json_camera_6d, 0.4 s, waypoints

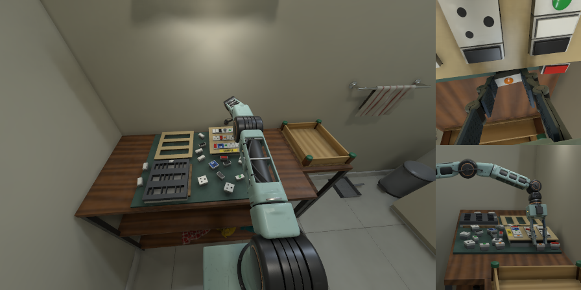R 197 -71 1001, 44 56 70, -25 -68 69, 43. Base. Camera 711, 0 -71 -70
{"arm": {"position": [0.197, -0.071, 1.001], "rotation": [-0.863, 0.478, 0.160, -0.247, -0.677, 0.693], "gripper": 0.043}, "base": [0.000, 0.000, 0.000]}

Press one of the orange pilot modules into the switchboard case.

{"arm": {"position": [0.167, -0.093, 0.938], "rotation": [-0.864, 0.478, 0.160, -0.248, -0.679, 0.691], "gripper": 0.033}, "base": [0.000, 0.000, 0.000]}
